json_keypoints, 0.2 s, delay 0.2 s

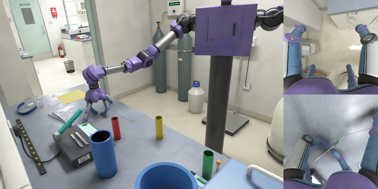R 635 -643 0, 0 0 -100, -5 100 0, 19, tips 0 -19 163, 146 0 157, 0 19 162, -146 0 158. L 473 416 430, 52 19 -83, 34 -94 0, 195, tips 0 110 179, 110 0 179, 0 -110 179, -110 0 179. Camera 1462 103 587, -81 -42 -40, -43 90 -8
{"right": {"points": [634.5, -643.1, 120.1, 636.0, -662.4, 0.1, 634.1, -623.6, 0.1], "thumb": [0.0, -19.1, 162.6], "index": [145.9, 0.0, 157.4], "middle": [-0.1, 19.3, 162.5], "ring": [-146.1, 0.0, 157.6]}, "left": {"points": [409.8, 393.3, 529.6, 509.7, 315.1, 430.1, 435.8, 517.4, 430.1], "thumb": [0.0, 109.8, 178.8], "index": [109.9, 0.0, 178.8], "middle": [0.0, -109.9, 178.8], "ring": [-109.9, 0.0, 178.8]}}

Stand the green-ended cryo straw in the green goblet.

{"right": {"points": [634.4, -643.0, 119.8, 635.8, -658.4, -0.2, 634.3, -627.1, -0.1], "thumb": [0.0, -15.5, 163.3], "index": [145.5, 0.0, 157.8], "middle": [-0.1, 15.2, 163.3], "ring": [-146.2, 0.0, 157.7]}, "left": {"points": [410.0, 393.2, 529.6, 509.9, 315.1, 430.1, 435.9, 517.4, 430.1]}}
